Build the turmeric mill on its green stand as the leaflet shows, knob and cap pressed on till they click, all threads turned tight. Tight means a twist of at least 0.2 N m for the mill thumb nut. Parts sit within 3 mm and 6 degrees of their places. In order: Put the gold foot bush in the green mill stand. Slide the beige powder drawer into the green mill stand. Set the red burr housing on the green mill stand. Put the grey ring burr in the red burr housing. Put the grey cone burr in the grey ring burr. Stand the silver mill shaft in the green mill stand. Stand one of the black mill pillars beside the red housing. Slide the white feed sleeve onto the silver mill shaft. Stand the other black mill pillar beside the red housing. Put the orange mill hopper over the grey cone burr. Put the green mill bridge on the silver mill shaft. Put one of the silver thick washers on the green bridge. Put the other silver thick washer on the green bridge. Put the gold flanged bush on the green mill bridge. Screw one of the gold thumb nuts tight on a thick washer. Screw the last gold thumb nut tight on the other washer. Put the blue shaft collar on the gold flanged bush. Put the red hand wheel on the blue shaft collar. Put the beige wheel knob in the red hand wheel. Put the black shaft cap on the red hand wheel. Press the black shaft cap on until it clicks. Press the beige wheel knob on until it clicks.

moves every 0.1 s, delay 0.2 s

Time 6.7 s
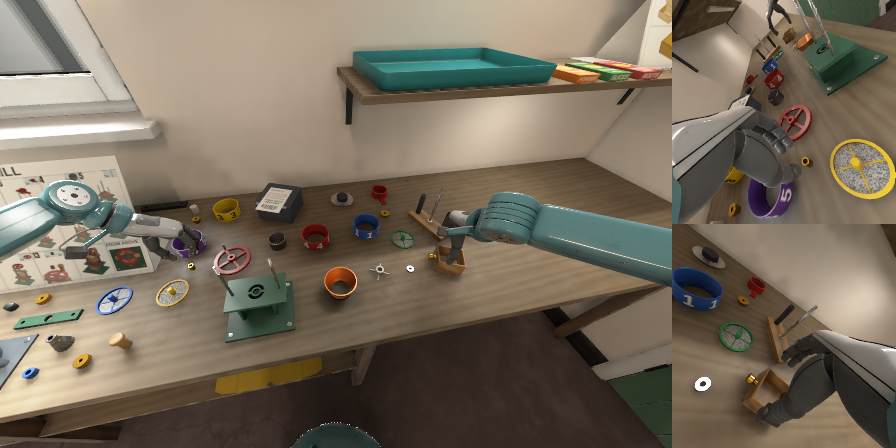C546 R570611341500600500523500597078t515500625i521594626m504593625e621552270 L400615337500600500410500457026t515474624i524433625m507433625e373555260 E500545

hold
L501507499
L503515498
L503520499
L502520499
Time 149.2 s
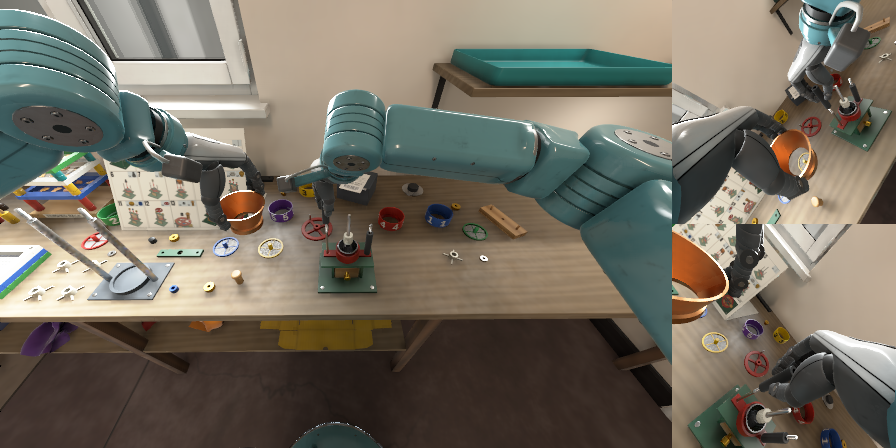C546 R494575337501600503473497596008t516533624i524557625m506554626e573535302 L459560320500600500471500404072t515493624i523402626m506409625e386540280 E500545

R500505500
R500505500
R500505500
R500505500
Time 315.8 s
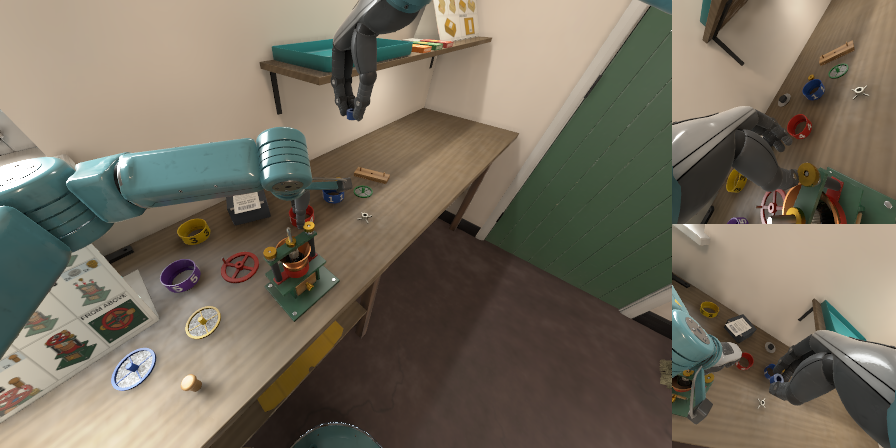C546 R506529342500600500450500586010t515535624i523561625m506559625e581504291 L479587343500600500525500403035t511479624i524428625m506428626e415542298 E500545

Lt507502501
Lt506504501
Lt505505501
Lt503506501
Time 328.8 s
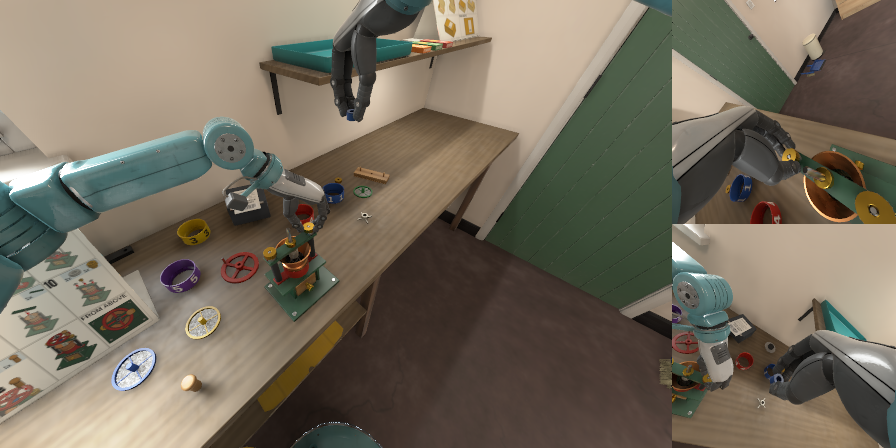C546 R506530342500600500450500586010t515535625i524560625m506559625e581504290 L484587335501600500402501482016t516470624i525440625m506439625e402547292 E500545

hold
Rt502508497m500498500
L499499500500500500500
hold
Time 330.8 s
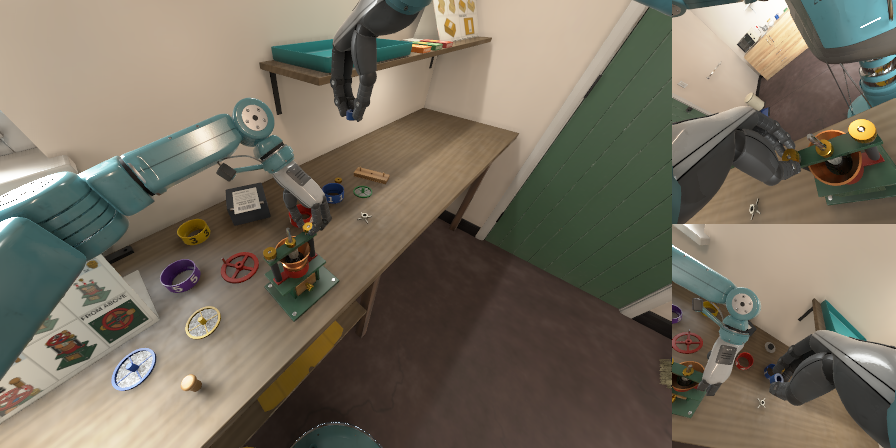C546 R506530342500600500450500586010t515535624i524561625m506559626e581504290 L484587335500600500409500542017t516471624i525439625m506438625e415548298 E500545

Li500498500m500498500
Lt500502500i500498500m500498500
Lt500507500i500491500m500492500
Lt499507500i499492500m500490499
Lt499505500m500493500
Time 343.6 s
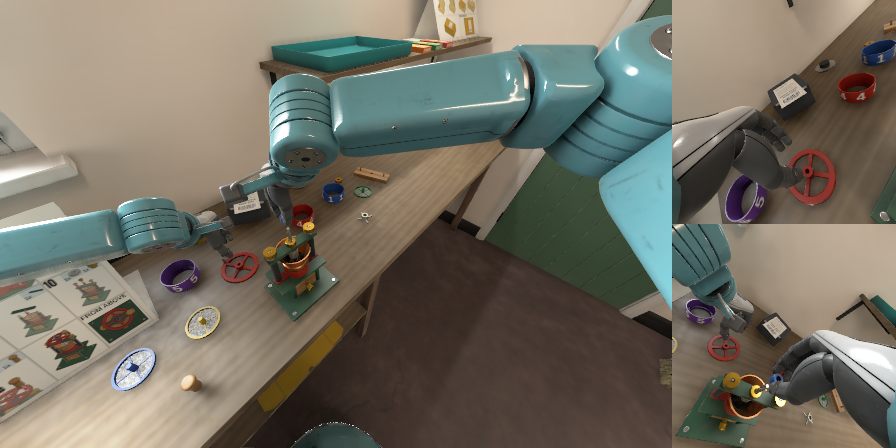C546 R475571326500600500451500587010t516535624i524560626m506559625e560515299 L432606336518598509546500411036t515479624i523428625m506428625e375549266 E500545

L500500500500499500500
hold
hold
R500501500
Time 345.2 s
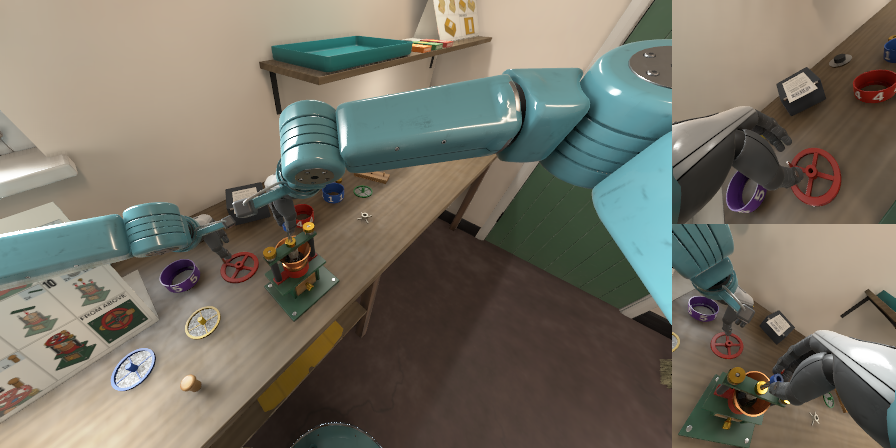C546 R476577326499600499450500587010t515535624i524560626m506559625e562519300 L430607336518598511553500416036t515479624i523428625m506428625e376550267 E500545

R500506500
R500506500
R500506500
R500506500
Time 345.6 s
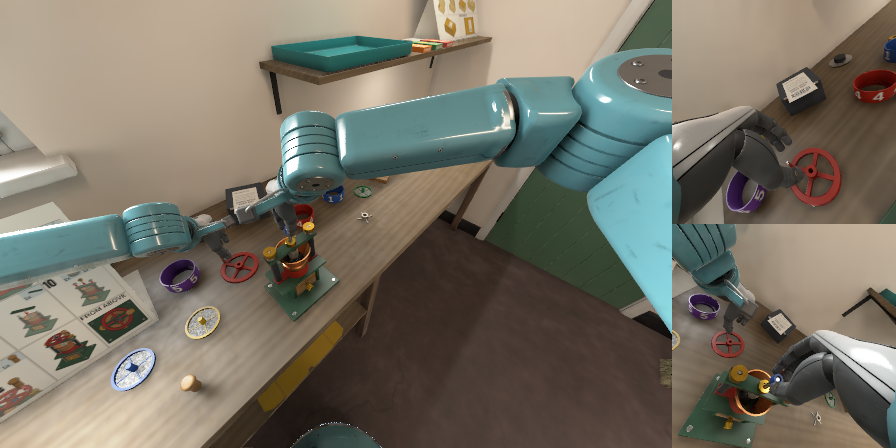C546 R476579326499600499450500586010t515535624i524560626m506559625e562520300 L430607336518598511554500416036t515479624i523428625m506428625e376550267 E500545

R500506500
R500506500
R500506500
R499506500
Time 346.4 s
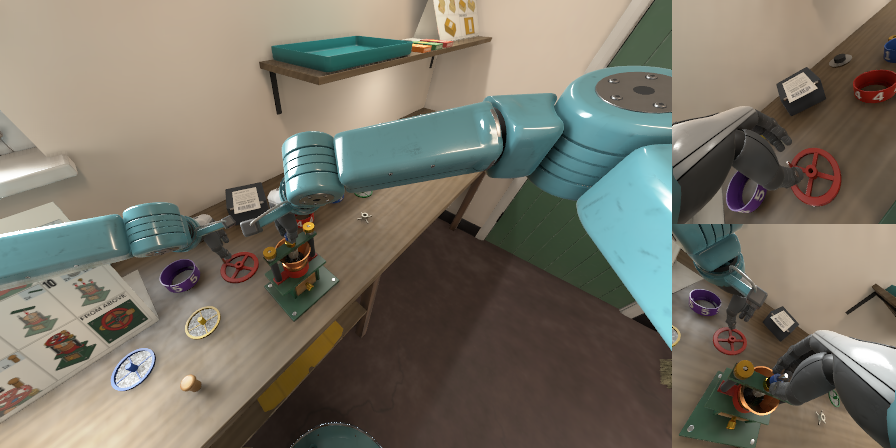C546 R475585326499600499450500586010t515535624i524560626m506559625e561523301 L430607336518598511553500416036t515479624i523428625m506428625e376550267 E500545

R500502500t501500500i500499500m500499500
Rt500499500i500501500m500501500
Rt500499500i500502500m500502500
Rt500498500i500503500m500503500
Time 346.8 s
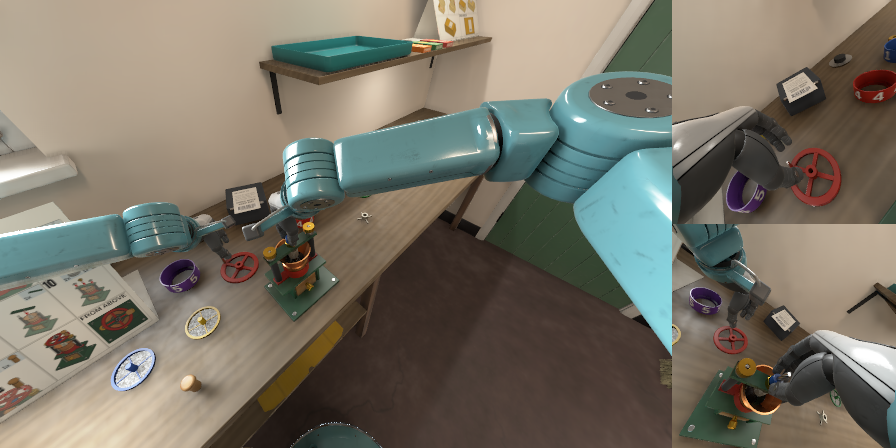C546 R475586326499600499450500586012t515533624i524561626m506559625e561524301 L430607336518598511553500416036t515479624i523428625m506428625e376550267 E500545

Rt500497500i500503500m500504500
Rt500494500i500506500m500507500
Ri500504500
hold
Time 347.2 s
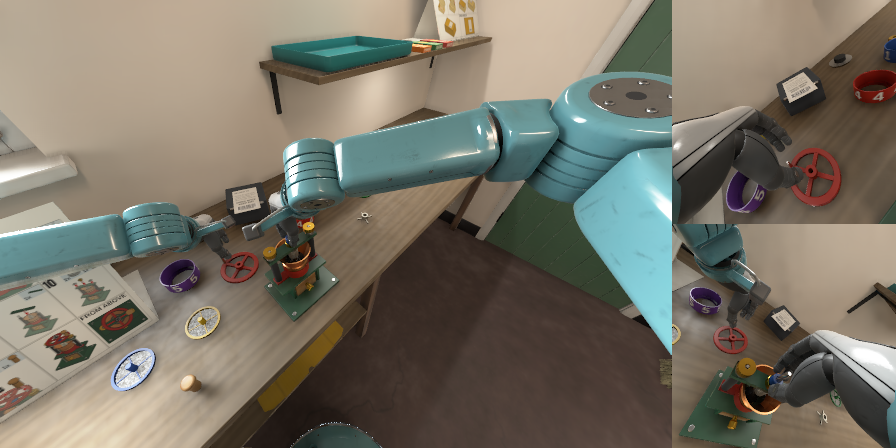C546 R475586326499600499450500586018t515531625i524564626m506563625e561524301 L430607336518598511553500416036t515479624i523428625m506428625e376550267 E500545

Rm500501500
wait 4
Lt500501501i500498501m500501500
Lt500508501i499490502m499508496
Lt500520502i496480502m499521480
Lt500527500i494472499m499527460
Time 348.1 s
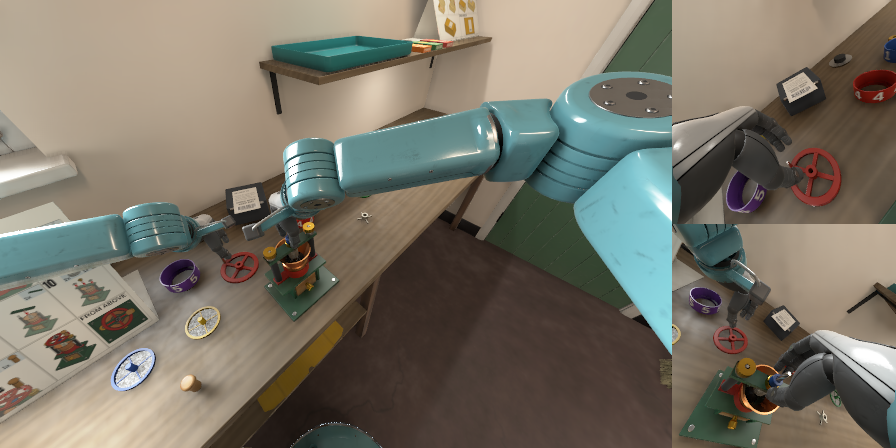C546 R475586326499600499450500586026t515527624i524567626m506568625e561524301 L430607336518598511553500416037t515479625i523426626m506428625e376550267 E500545

Lt500526497i494478497m500520455
Li498486497m500508471
Li497495498m501502490
Lm501500496
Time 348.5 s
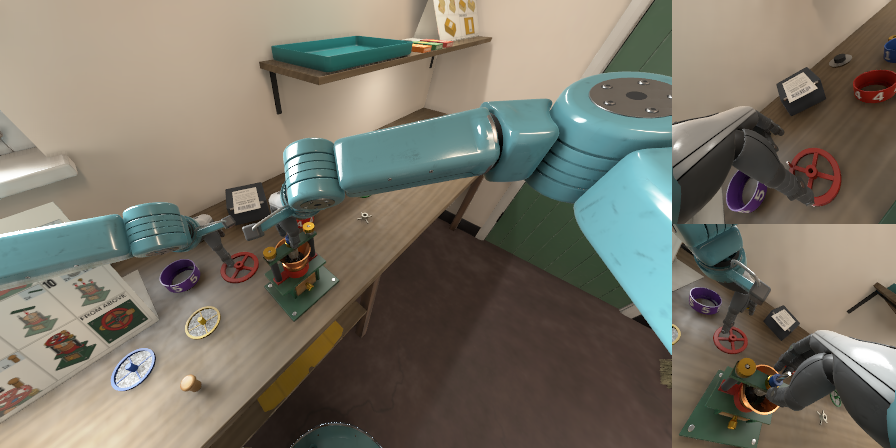C546 R475586326499600499450500586026t515527624i524567626m506568625e561524301 L430607336518598511553500416067t515509624i517398625m505456578e376550267 E500545

hold
hold
R500491500e499491498 L500508499t500489502i500505502
R500481500 L500517498t500484502i500510502
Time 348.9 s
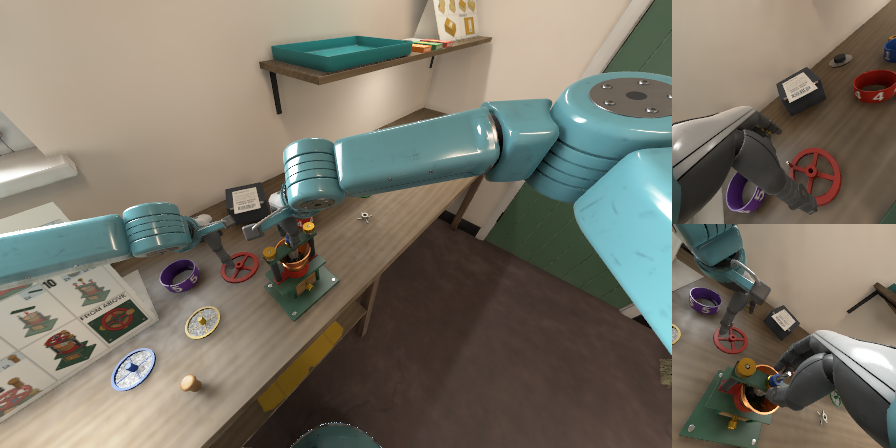C546 R475586326499600499450500586026t515527624i524567626m506568625e561524301 L430607336518598511553500416071t515512623i515395624m506456575e376550267 E500545

R500474500 L500519499t500484501i500511501
R501473499t500498500i499502500m500502500 L500515500t500488500i500513500
R506477494t500494500i499506500m500506500 L500509500t500490500i500510500
R514483487t500494500 Lt500487500i500512500
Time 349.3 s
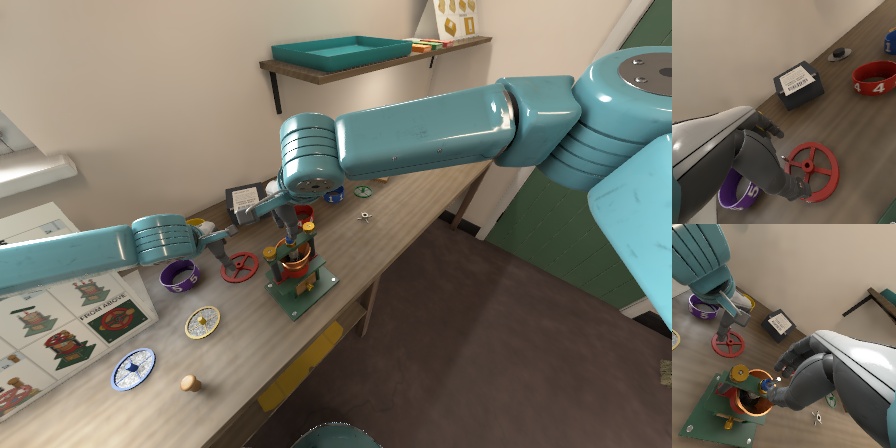C546 R475578326498600499450500586026t515527624i524567626m506568625e561520300 L430613335518598511553500416050t515497625i515406626m506456574e376552267 E500545

R522486480 Lt500485500i500512500
R528488476500501499500 Li500511500
R531494475e528488491 Lt500492500i500512500
R532503478 Lt500496499i500507499m500500499
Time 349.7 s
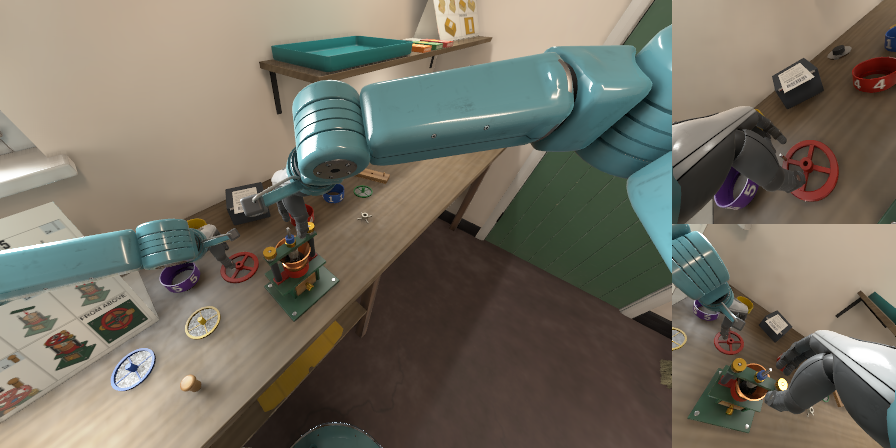C546 R482570320498600499450500587037t515521624i523573626m506573625e567515298 L430615335518598511554500416029t515482625i515420625m506456574e376553266 E500545

R531515482 Lt500502500i500502500m499500500
R529525487500501499500 Lt500499499i500504499m499500500
R527533492 Lt501488497i501514497m500500498
R525537494 Lt500499500i500501500m501500500
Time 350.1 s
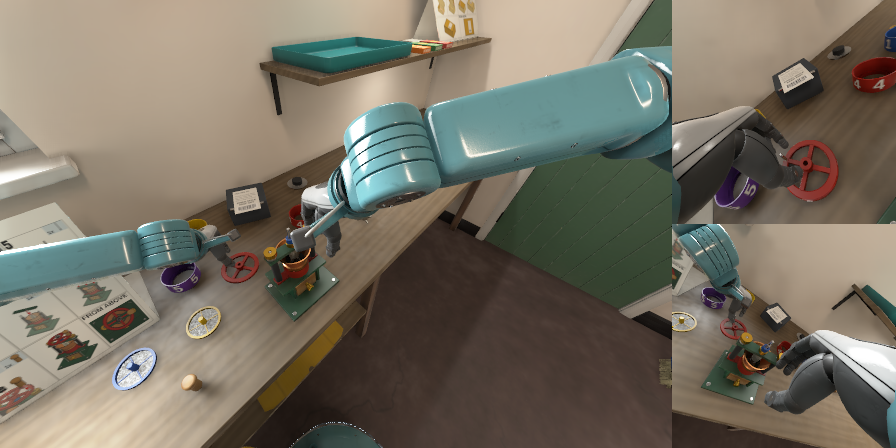C546 R495574312499600500451500587038t515521624i523573626m506573625e579514296 L430615335518598511553500416021t515478624i515428625m506456574e376553267 E500545

R521535495e516519499 Lt500495500i500504500
R517529496 Lt499506502i499493502
R513522498
R510516499500501499500
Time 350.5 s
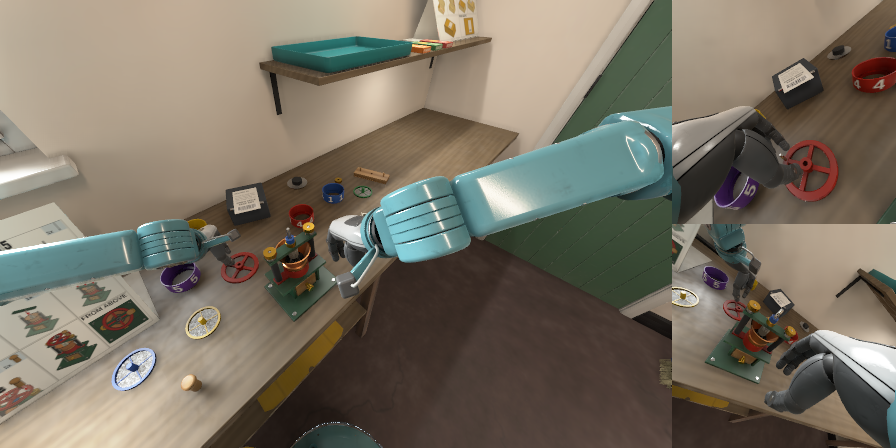C546 R505588309500600500451500587038t515521624i523573626m506573625e588522295 L430615335518598511553500416013t515473624i516433625m507456574e376553267 E500545

R505509499 Li500499500m499500500
hold
hold
hold
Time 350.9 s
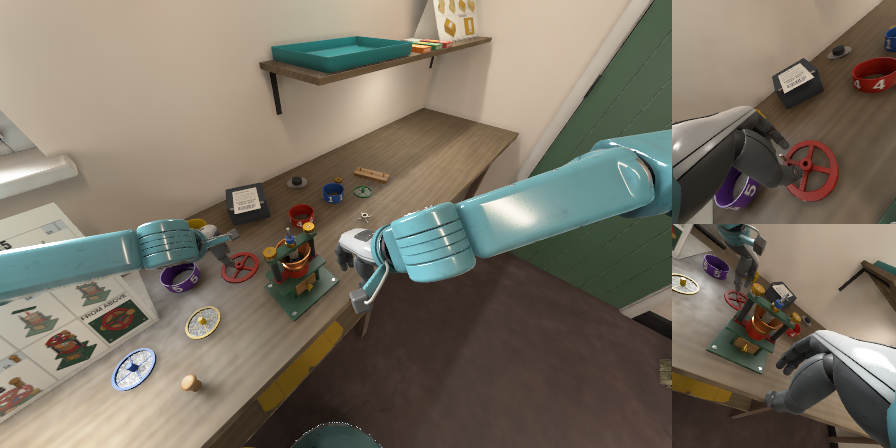C546 R508594308500600500452500588038t515521624i523573626m506573625e591526295 L430615335518598511554500416018t515477625i515430626m506456574e376553267 E500545

hold
L502509501499500500500
L503517502499499500500
L504523503
L504524502
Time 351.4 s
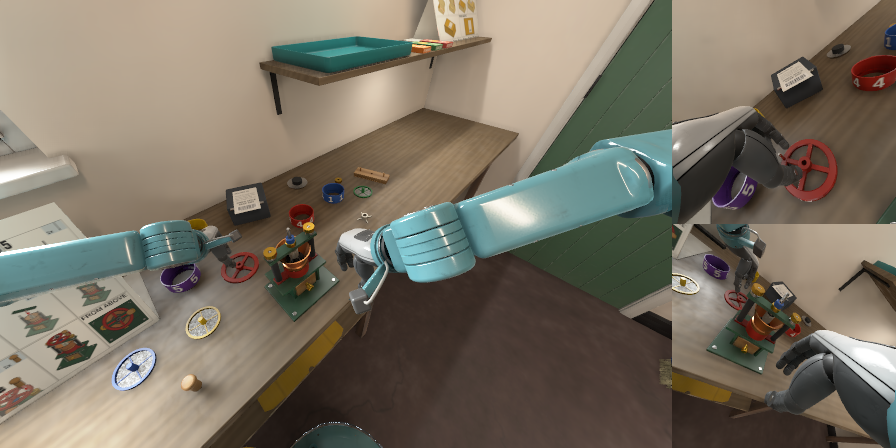C546 R508594308500600500452500588038t515521624i523573626m506573625e591526295 L431618336518598511554499416019t515477625i515430625m506456574e377555268 E500545

L503520502
L502514502
L502507501
hold
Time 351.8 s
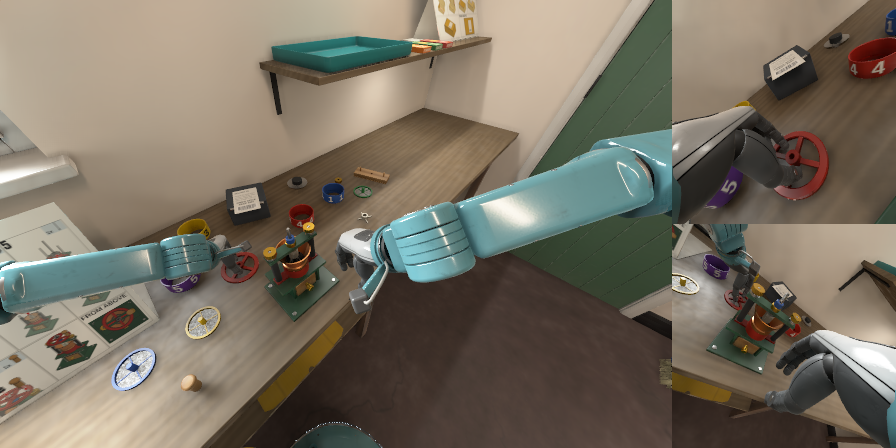C546 R508594308500600500452500588038t515521624i523573626m506573625e591526295 L432626337518598511554499416019t515477625i515430625m506456574e379558269 E500545

hold
Lt501495500i500503500
Lt501493500i500505500
Lt500493500
Lt500494500i500505500
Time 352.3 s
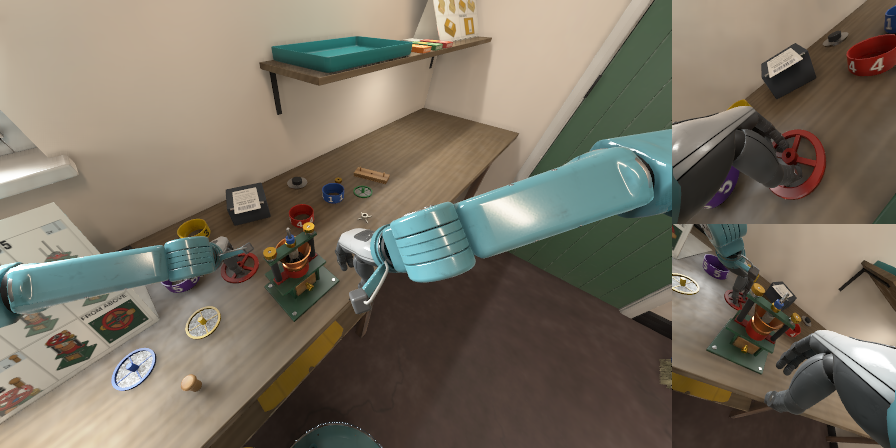C546 R508594308500600500452500588038t515521624i523573626m506573625e591526295 L432627337518598511554499416016t515475625i516431625m506456574e380559270 E500545

Lt500495500i500505500
Lt500500499i500505500
Lt500496499i500503499
Lt501492498i501507498m500500498
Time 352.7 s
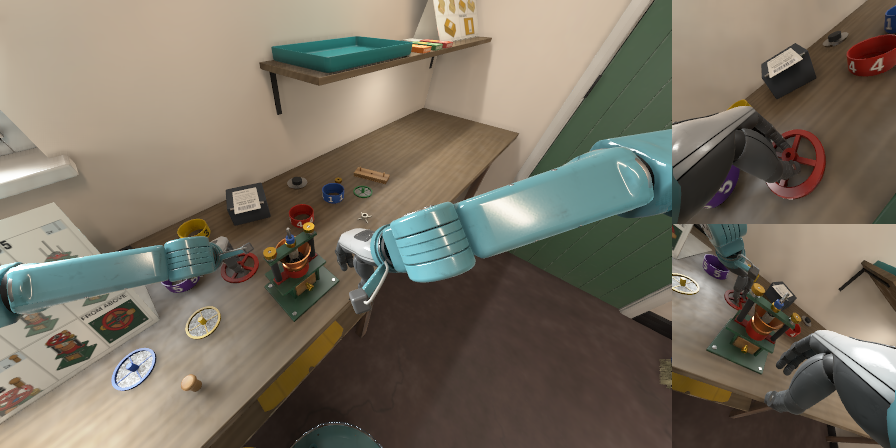C546 R508594308500600500452500588038t515521624i523573626m506573625e591526295 L432627337518598511554499416009t515470625i515436626m506456574e380559270 E500545

Lt501488497i501508497m500500497
Lt501489497
Lt501489497i501509497m500500497
L500500500m500500497
Lm500500497
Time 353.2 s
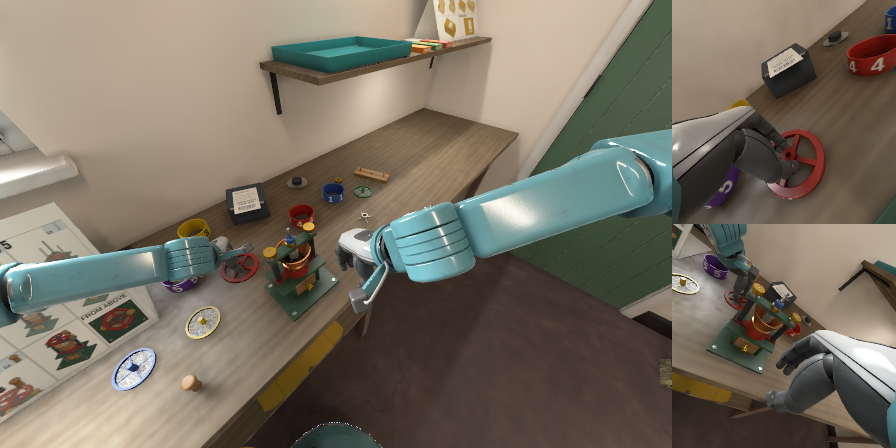C546 R508594308500600500452500588038t515521624i523573626m506573625e591526295 L432627337518598511554499416007t515468624i515436625m506456571e380559269 E500545

Lt500490497m500500497
L499495499
L497486498m500500497
L497478498500503500500
L498475499500509500500m500500497
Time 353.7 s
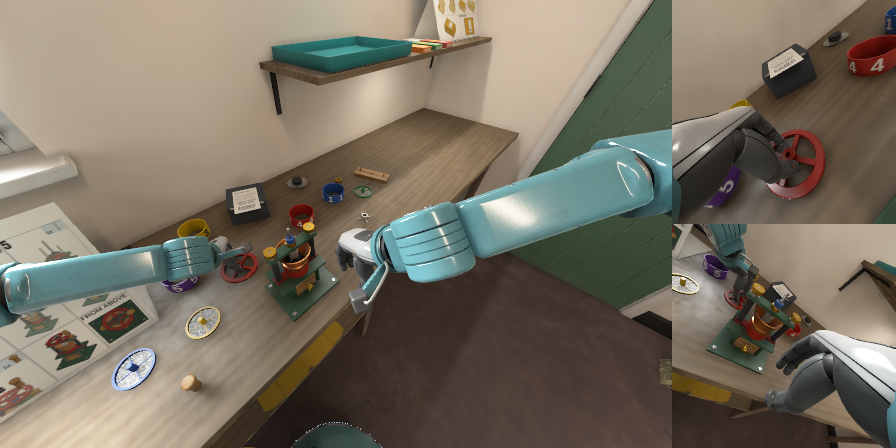C546 R508594308500600500452500588038t515521624i523573626m506573625e591526295 L432625336517598511554500416007t515468624i515436625m506456567e379558269 E500545

L499474500500514500500e490483491
L500474500500517500500e489482489
L502475500500519500500m500499498e490484489
L502475500500519500500e491485489
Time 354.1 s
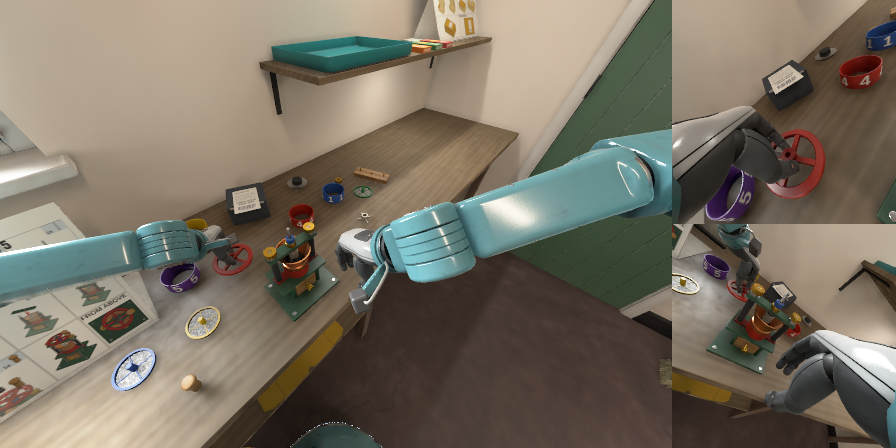C546 R508593308500600500452500588038t515521624i523573626m506573625e591526295 L431615336519598508542500409007t515468624i515436625m506456564e376554266 E500545

L502475500500519500500
L503475500500519500500
L504475499500520500500
L504476499500520500500
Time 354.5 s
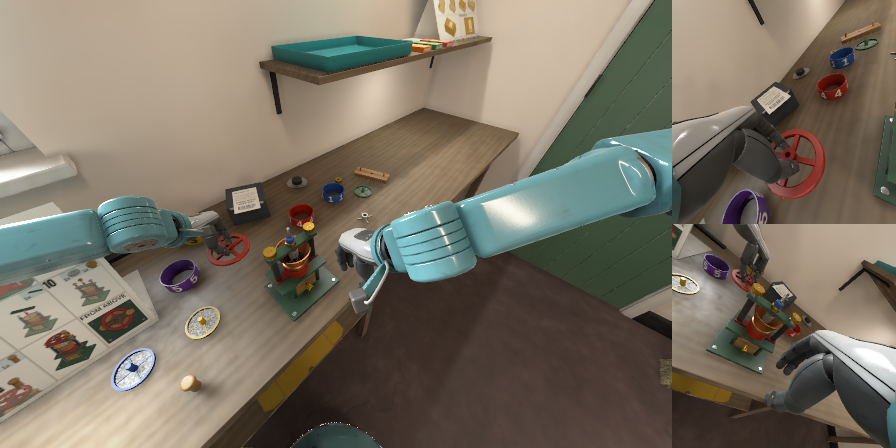C546 R508593308500600500452500588038t515521624i523573626m506573625e591526295 L433604336520598502512500401007t515468624i515436625m506455562e372546261 E500545

L506475500500519500500
L507476500500519500500
L508476499500519500500
L509477498500520500500
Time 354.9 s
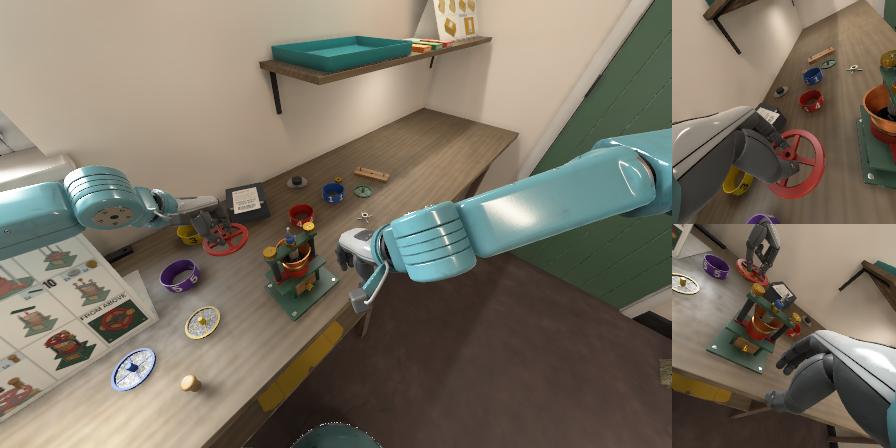C546 R508593308500600500452500588038t515521624i523573626m506573625e591526295 L435595335520598497488500401007t515468624i515436625m506455562e371543259 E500545

L511477498500520500500
L513478498500520500500
L514479497500519500500
L515481497500519500500
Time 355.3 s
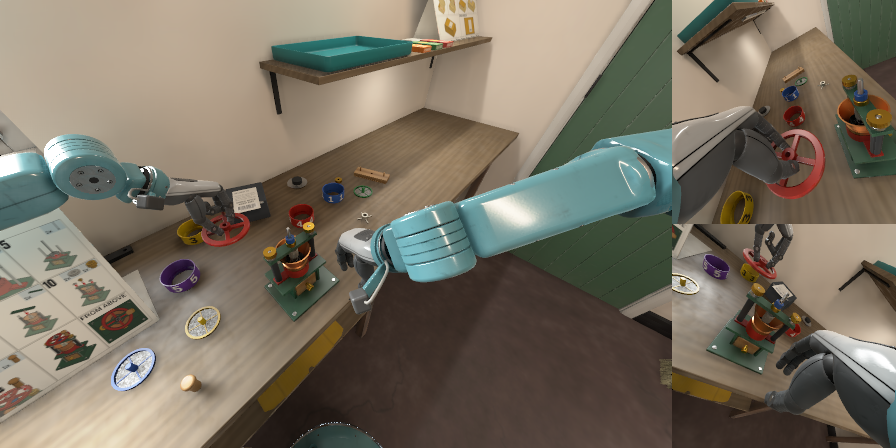C546 R508593308500600500452500588038t515521624i523573626m506573625e591526295 L439585334519598492461500408007t515468624i515436625m506455562e372541261 E500545

L517482496499520500500e509493515
L519484496500520500500e511493517
L521486496500519500500e512495518
L522488496500519500500e512497517
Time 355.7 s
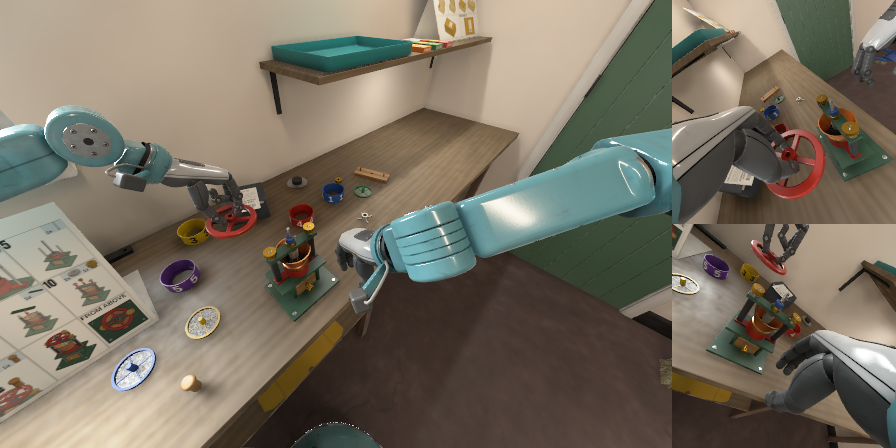C546 R508593308500600500452500588038t515521624i523573626m506573625e591526295 L445577333516598487437500423007t515468624i515436625m506455562e375539266 E500545

L522489496500519500500
L523491495500519500500
L524493494500519500500
L524493495500519500500
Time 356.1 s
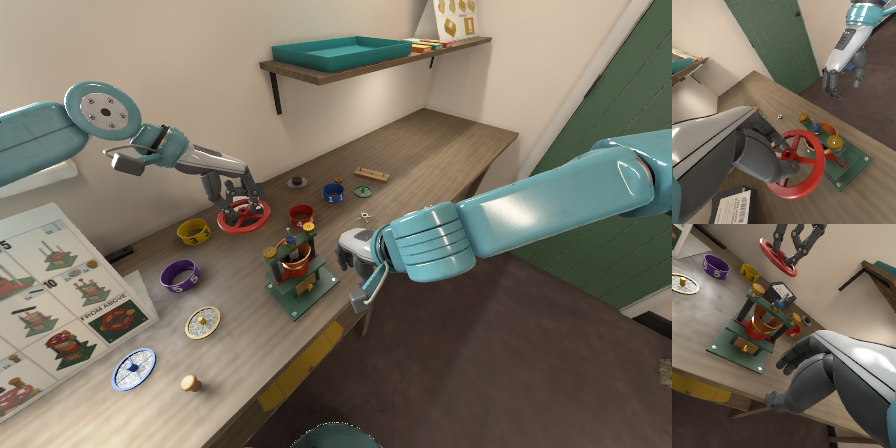C546 R508593308500600500452500588038t515521624i523573626m506573625e591526295 L454573331511598483418500443007t515468624i515436625m506455562e380537273 E500545

L524493495499519500500
L524493495500519500500
L525495495500519500500
L525497495500519500500
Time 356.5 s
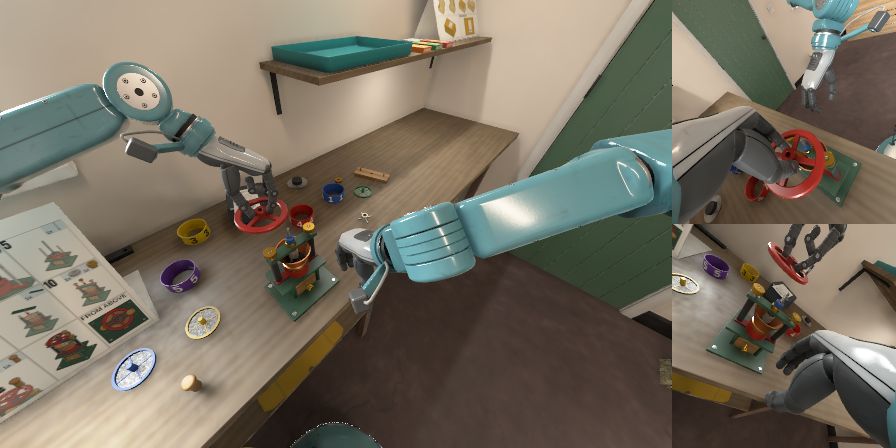C546 R508593308500600500452500588038t515521624i523573626m506573625e591526295 L464570329506598480405499468007t515468624i515436625m506455562e387537282 E500545

L522500495500517500500
L516505496500515500500e518500512
L509506497500510500500
L504503499500505500500
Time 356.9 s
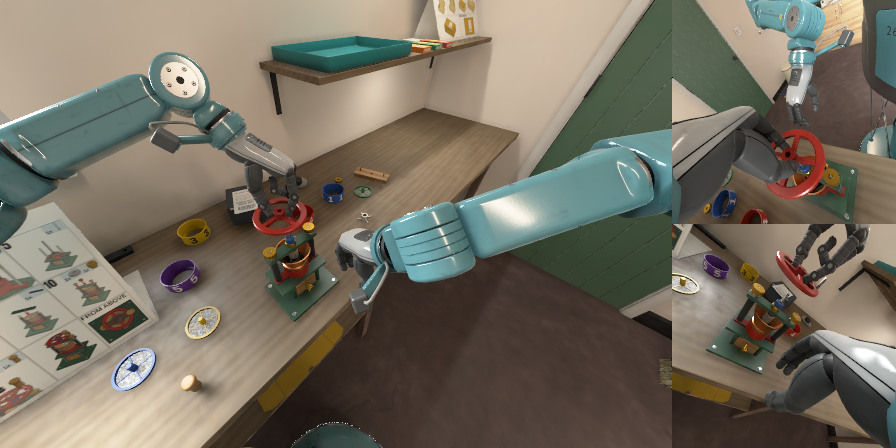C546 R508593308500600500452500588038t515521624i523573626m506573625e591526295 L473569327501598480400499493007t515468624i515436625m506455562e397537290 E500545

hold
hold
hold
hold
L500501500
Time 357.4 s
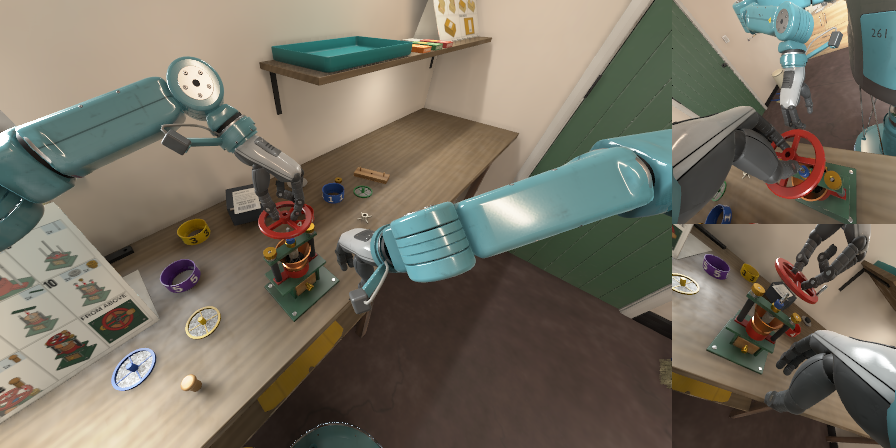C546 R508593308500600500452500588038t515521624i523573626m506573625e591526295 L475571326500598480400500500007t515468624i515436625m506455562e400537292 E500545

L500503501
L500505501
L500505501500501500500
L500505500
L500505500500501499500
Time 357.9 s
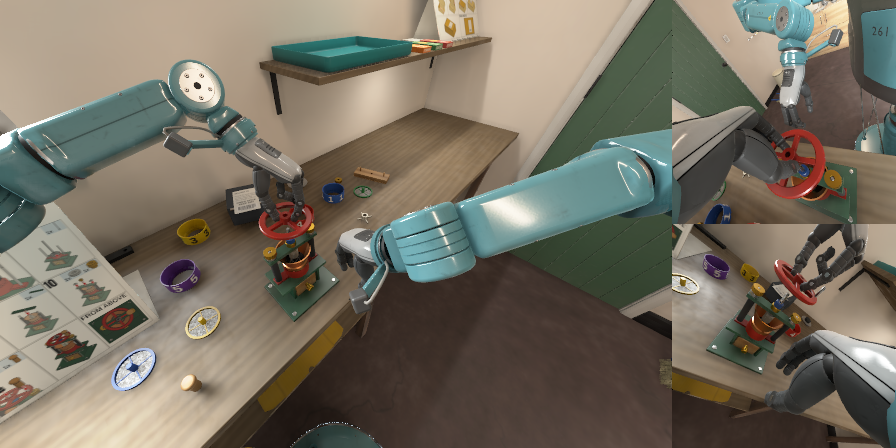C546 R508593308500600500452500588038t515521624i523573626m506573625e591526295 L475572327500598479400500500007t515468624i515436625m506455562e400538292 E500545

L500505500500501499500
L500505500
L501505500500501500500
L501505500
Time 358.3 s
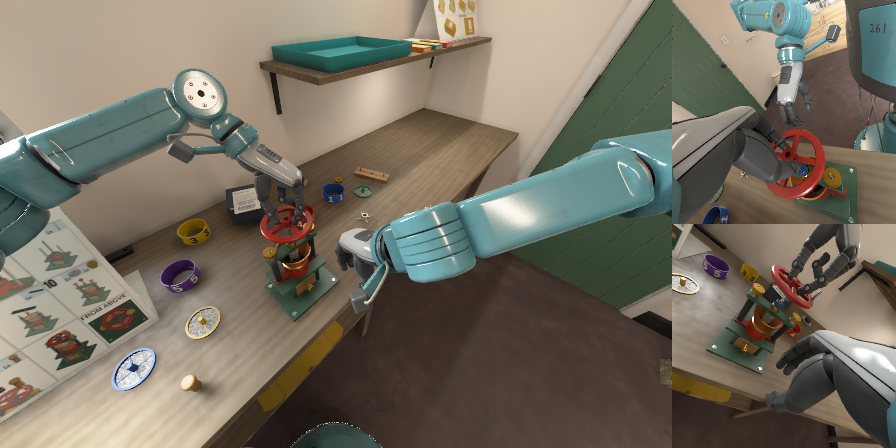C546 R508593308500600500452500588038t515521624i523573626m506573625e591526295 L475574327500598479400500502007t515468624i515436625m506455562e400540292 E500545

L500505500
L500506500
L500506500
L500505500
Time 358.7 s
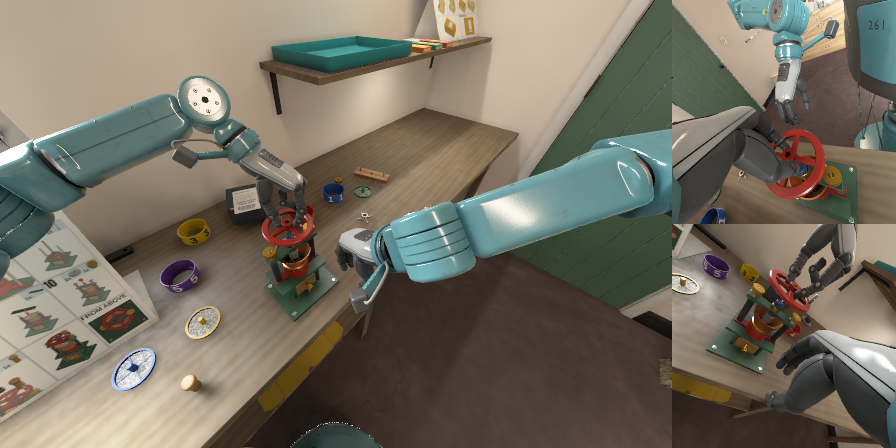C546 R508593308500600500452500588038t515521624i523573626m506573625e591526295 L475576327500598479400500502007t515468624i515436625m506455562e401541292 E500545

L500505500
L500505500
L500505500
L500505500
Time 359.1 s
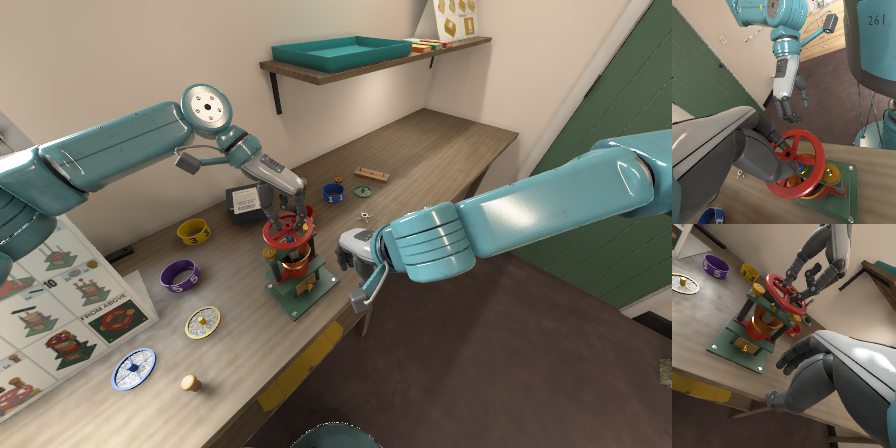C546 R508593308500600500452500588038t515521624i523573626m506573625e591526295 L475579327500598479400500502007t515468624i515436625m506455562e400542292 E500545

L500505500
L499505500
L499506500
L500506500
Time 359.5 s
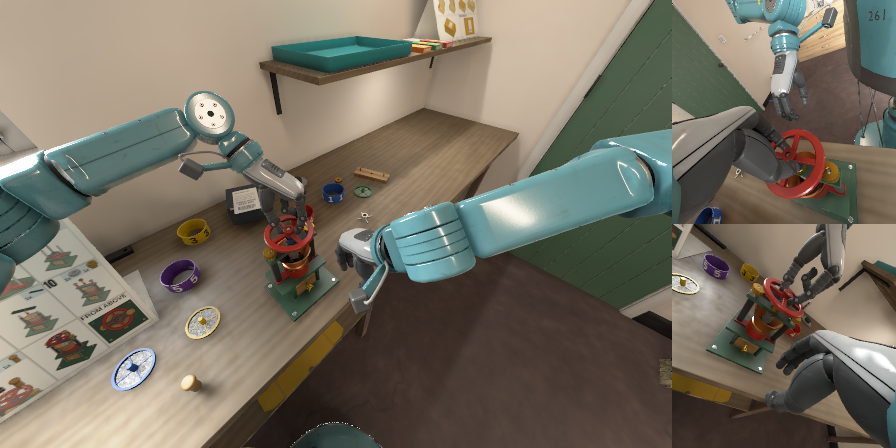C546 R508593308500600500452500588038t515521624i523573626m506573625e591526295 L475581327500598479400500502007t515468624i515436625m506455562e400543292 E500545

L500504500t501495499i501505499
L500502500t499500500i500501500
Lt500501500i500499500
Lt500502500i500498500
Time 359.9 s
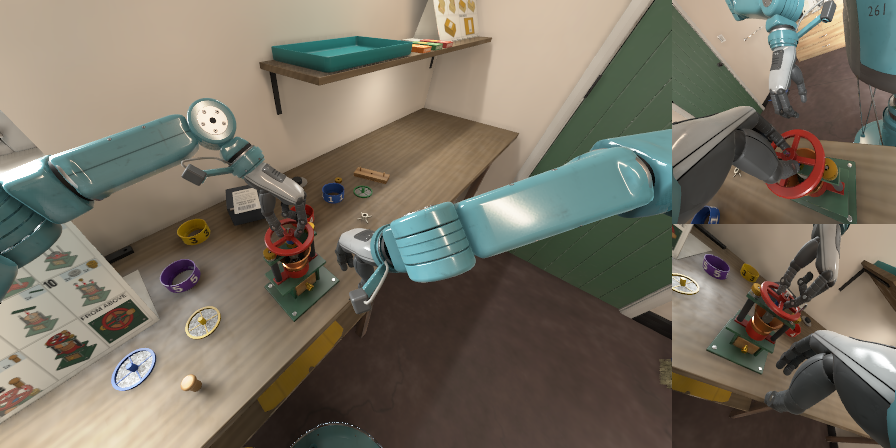C546 R508593308500600500452500588038t515521624i523573626m506573625e591526295 L475583327500598479400500502008t515468624i515436625m506455562e400544291 E500545

Lt500502500i500498500
Lt500503500i500497500
Lt500505500i500496500m500501504
Li500497500m500501506
Lm500499507
Lt501502500m500500506
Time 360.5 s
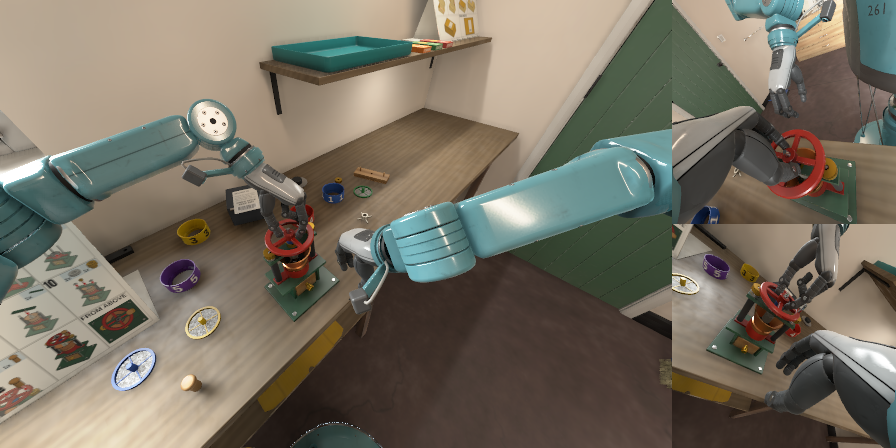C546 R508593308500600500452500588038t515521624i523573626m506573625e591526295 L475583327500598479400500502014t515473625i515432626m506455563e400544291 E500545

Lm500500502
Lm500500502
Lm500500502
hold
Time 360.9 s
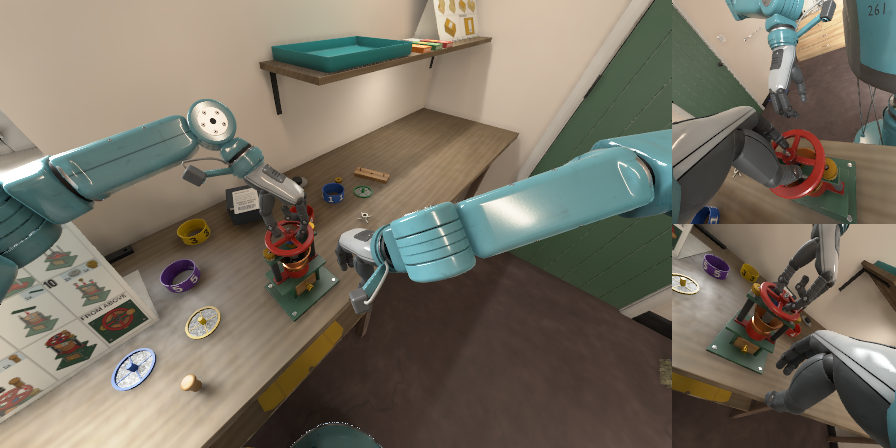C546 R508593308500600500452500588038t515521624i523573626m506573625e591526295 L475583327500598479400500502018t515476625i515430626m506456571e400544291 E500545

Lm500500502
R500499500 L500498500m500500502
R500492500 L500490500
R500484500500499501500 L500481500
R501477500 L500476500m500500501e501486501
R501473500500498500500 L498475500e500485500
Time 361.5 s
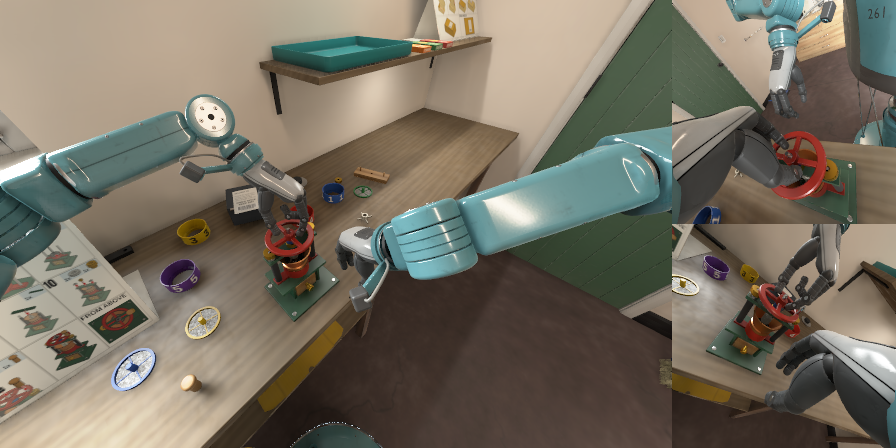C546 R508590308500600500452500587038t515521624i523573626m506573625e592524294 L475579327500598479400500502018t515476625i515430626m506456574e400543291 E500545

R500473500 L490481500501497500500
R499476500500499500500 L480490499502494500500
R499481500 L469497499503491500500
R500485500e503489495 L460501500504489500500
